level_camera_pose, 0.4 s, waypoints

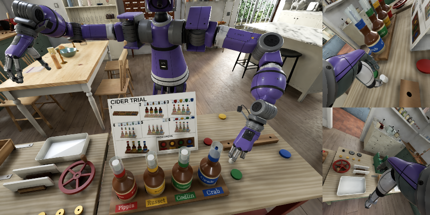R -518 233 537, 0 100 0, -36 0 -93, 96, tips 15 -12 123, 21 106 124, 4 106 125, -13 107 122. L 312 573 377, 0 100 -1, 69 0 73, 34, tips 15 -23 125, 24 -71 125, 6 -71 126, -10 -40 66. Base. Camera 643, -2 62 78, 100 4 0
R370558384500600500464500407096t500500500i500500500m500500500r500500500 L578643344500600499569500573034t500500500i500500500m500500500r500500500 B500500500

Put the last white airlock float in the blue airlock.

L578651344500600500569500573034
